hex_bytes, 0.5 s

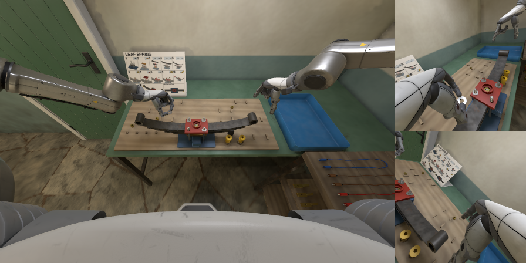R 294 413 442, 0 100 0, -34 0 94, 69, tips 9 -7 133, 16 109 135, 7 47 81, -11 43 71. L -136 468 440, 36 91 -19, -55 5 -83, 7, tips 17 -35 123, 19 -67 124, 7 -49 68, -11 -47 61. Base. Head 0 55. Camera 690, 0 82 57, 100 0 0

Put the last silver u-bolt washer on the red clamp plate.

7FC7FE80180080080054D800800800800800800800800800800800800A3F7CA8998E9812616FFF800800800800800800800800800800800800800800800800800
